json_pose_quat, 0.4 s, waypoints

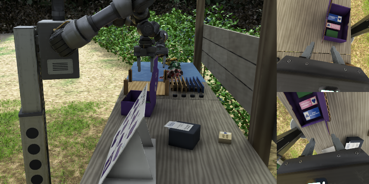R 470 -154 275, 2 2 -100, 87 -48 1, 55. L 648 172 232, -23 -51 -83, -90 43 -2, 55. Base. Camera 68 -1573 562, 24 93 -27, 97 -25 1
{"right": {"position": [0.470, -0.154, 0.275], "rotation": [0.001, -0.862, -0.507, -0.014], "gripper": 0.055}, "left": {"position": [0.648, 0.172, 0.232], "rotation": [0.242, 0.508, -0.811, 0.163], "gripper": 0.055}, "base": [0.000, 0.000, 0.000]}

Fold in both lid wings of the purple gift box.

{"right": {"position": [0.483, -0.164, 0.274], "rotation": [-0.002, -0.844, -0.536, -0.002]}, "left": {"position": [0.649, 0.173, 0.231], "rotation": [0.242, 0.508, -0.810, 0.164]}}
